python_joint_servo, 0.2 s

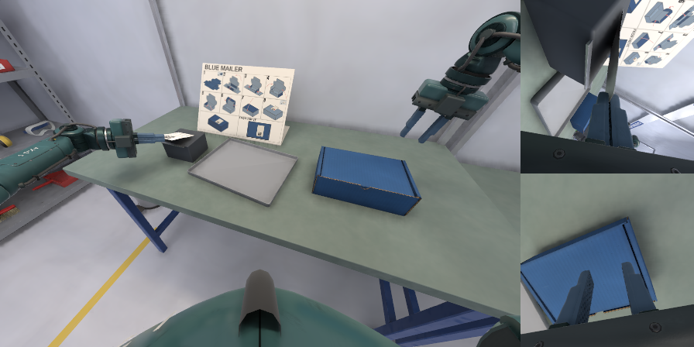R joints 124 56 -118 73 -69 90 -137, 527 -409 181, 11 10 -99, -49 -86 -14, 34. L joints 72 55 -73 52 -22 66 -167, 627 331 115, 45 -86 -24, 29 -11 95, 0. Torso joints 251. Base. Head 0 41. Camera 114 0 407, 75 0 -66, 0 -100 0
right.servo_j([2.168, 0.982, -2.052, 1.269, -1.208, 1.565, -2.387])
right.gripper.move(0.034)
left.servo_j([1.258, 0.956, -1.278, 0.909, -0.387, 1.151, -2.913])
left.gripper.move(0.000)
torso.move(0.251)
base.move(0.000, 0.000, 0.000)
head.move(-0.001, 0.720)

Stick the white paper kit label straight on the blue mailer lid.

right.servo_j([2.168, 0.982, -2.052, 1.269, -1.208, 1.564, -2.387])
left.servo_j([1.355, 0.997, -1.309, 0.947, -0.400, 1.169, -2.828])
head.move(-0.003, 0.720)
